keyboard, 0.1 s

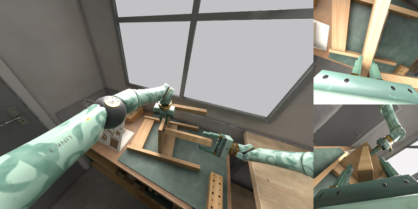R 249 485 333, -96 -5 29, 16 -92 36, 78. L 43 465 451, 0 100 2, 96 0 -29, 20. Base. Head 3 36. Camera 736, 0 59 81, 100 0 0

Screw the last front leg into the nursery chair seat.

R> d1 i12 l3 L> x20
